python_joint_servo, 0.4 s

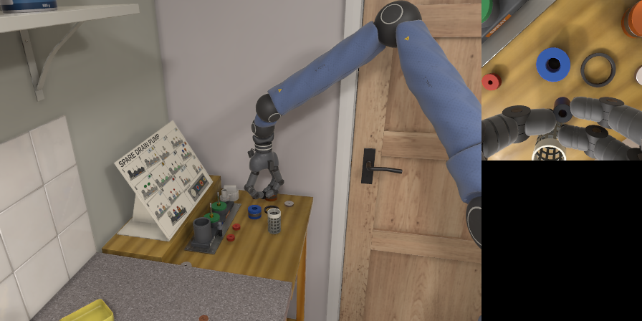R joints -5 132 -36 101 -41 34 -100, 470 -862 103, 0 0 -100, -92 -40 0, 7, tips 0 -17 159, 15 17 160, -15 7 159. Torso joints 590. Base. Camera 701 365 795, -11 -91 -40, -99 14 -4
arm.servo_j([-0.086, 2.308, -0.631, 1.755, -0.721, 0.596, -1.740])
arm.gripper.move(0.007)
arm.move_thumb(0.000, -0.017, 0.159)
arm.move_index(0.015, 0.017, 0.160)
arm.move_middle(-0.015, 0.007, 0.159)
torso.move(0.590)
base.move(0.000, 0.000, 0.000)

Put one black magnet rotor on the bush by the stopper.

arm.servo_j([-0.255, 2.327, -0.435, 1.624, -0.749, 0.682, -1.693])
arm.gripper.move(0.000)
arm.move_thumb(0.000, -0.014, 0.158)
arm.move_index(0.015, 0.014, 0.159)
base.move(0.000, 0.000, 0.001)
